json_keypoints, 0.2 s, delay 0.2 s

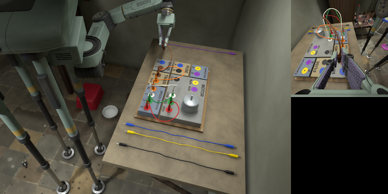R 570 172 171, -19 -82 -53, -95 30 -12, 11. Base. Camera 405 -749 845, 5 65 -76, 100 -8 0
{"arm": {"points": [592.5, 271.1, 234.8, 584.0, 167.7, 172.6, 555.1, 176.8, 168.9]}, "base": [0.0, 0.0, 0.000]}

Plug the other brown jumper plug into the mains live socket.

{"arm": {"points": [580.5, 256.7, 164.4, 567.4, 146.7, 117.2, 547.8, 150.8, 117.2]}}
